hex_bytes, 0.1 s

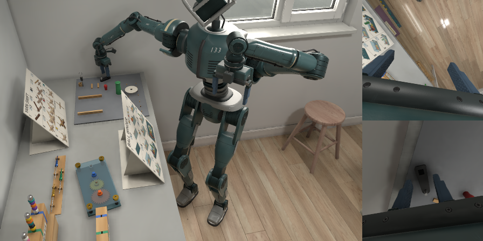R -464 1099 1835, 6 100 6, 72 0 -70, 42. L 189 683 994, 0 100 0, 84 0 -54, 110. Base. Camera 1932, 1 63 78, 100 -2 0

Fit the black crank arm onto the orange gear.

7F77F18548138037F69E0800800800800800800000800800800
